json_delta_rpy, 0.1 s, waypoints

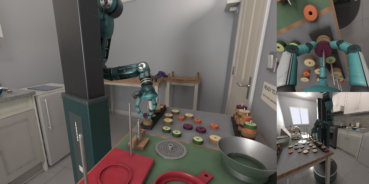R 114 -202 925, 0 -1 -100, 59 80 -1, 39, tips 0 -26 152, 24 14 151, -25 15 151. Base. Camera -469 -625 1231, 75 62 -25, 64 -77 -2

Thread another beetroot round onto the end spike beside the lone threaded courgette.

{"arm": {"position": {"x": 0.0, "y": 0.0, "z": -29.2}, "rotation": {"roll": 0.5, "pitch": 0.0, "yaw": 0.7}, "grip": 0.17, "thumb": {"thumb_x": 0.0, "thumb_y": 22.0, "thumb_z": -10.0}, "index": {"index_x": -27.9, "index_y": -12.9, "index_z": -14.0}, "middle": {"middle_x": 26.1, "middle_y": -15.1, "middle_z": -12.8}}, "base": {"forward": 0.4, "left": 0.0, "turn_left": 0.0}}
